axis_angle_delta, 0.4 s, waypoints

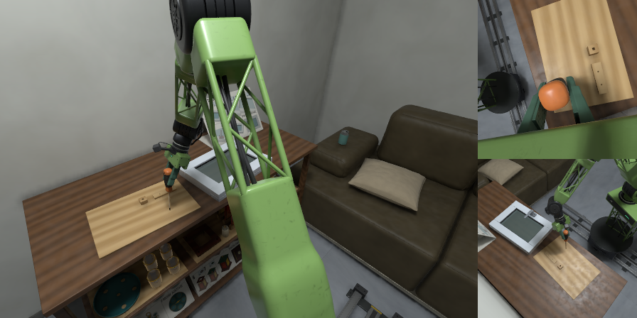R 769 116 160, -10 47 -87, 98 21 0, 33. Camera 20 158 738, 75 -35 -56, -42 -91 0

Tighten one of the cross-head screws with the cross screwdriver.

position: 0.0 0.1 -1.4; rotation: -0.82 -0.57 0.05 0.6; gripper: 0.1
